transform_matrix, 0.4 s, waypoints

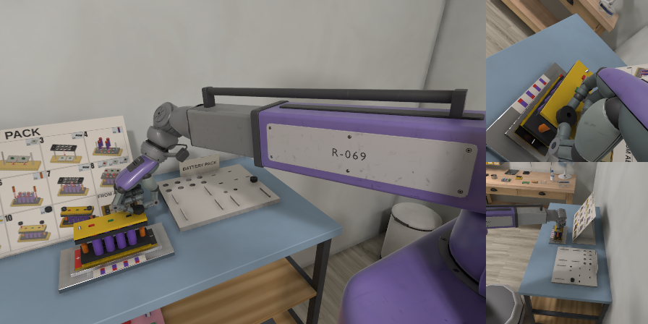R 607 337 920, -1 -1 -100, -6 100 -1, 6, tips 18 29 103, 18 65 104, 7 35 84, -8 31 76, -18 32 68. Base. Camera -9 408 1317, 79 -45 -42, -50 -87 0
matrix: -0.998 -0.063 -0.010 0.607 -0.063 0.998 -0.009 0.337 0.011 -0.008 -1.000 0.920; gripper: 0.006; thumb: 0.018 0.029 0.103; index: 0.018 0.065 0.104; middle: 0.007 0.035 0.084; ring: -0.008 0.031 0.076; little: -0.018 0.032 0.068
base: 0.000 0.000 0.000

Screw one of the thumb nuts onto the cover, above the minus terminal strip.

matrix: -0.653 0.757 -0.005 0.606 0.757 0.653 -0.006 0.334 -0.002 -0.008 -1.000 0.921; gripper: 0.000; thumb: 0.019 0.040 0.099; index: 0.020 0.052 0.098; middle: 0.007 0.033 0.078; ring: -0.008 0.029 0.071; little: -0.016 0.030 0.061
